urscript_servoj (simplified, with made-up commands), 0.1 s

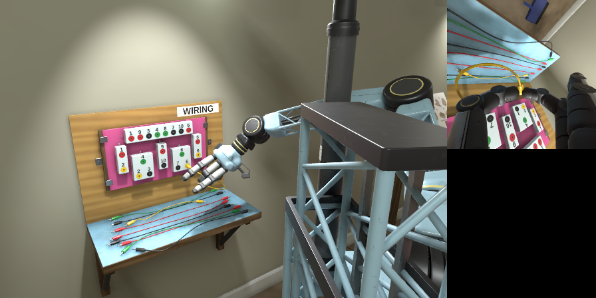R joints -63 61 76 101 -26 37 -107, -376 611 901, -71 -7 -70, -32 -85 41, 4, tips 0 -16 159, 30 103 174, 0 11 161, -30 95 177. Torso joints 338. Base. Camera -316 -412 1342, 2 96 -29, 100 -2 -1
servoj([-1.1016, 1.0609, 1.3267, 1.7556, -0.4470, 0.6377, -1.8733])
rq_move(248)
set_thumb([0.000, -0.016, 0.159])
set_index([0.030, 0.103, 0.174])
set_middle([0.000, 0.011, 0.161])
set_ring([-0.030, 0.095, 0.177])
set_torso([0.338])
set_base([0.000, 0.000, 0.0000])

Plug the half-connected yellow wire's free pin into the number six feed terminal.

servoj([-1.0810, 1.0243, 1.3020, 1.7332, -0.4033, 0.5897, -1.7672])
rq_move(255)
set_thumb([0.000, 0.000, 0.148])
set_index([0.030, 0.108, 0.169])
set_middle([0.000, -0.015, 0.142])
set_ring([-0.030, 0.095, 0.176])
set_base([0.000, 0.000, -0.0001])
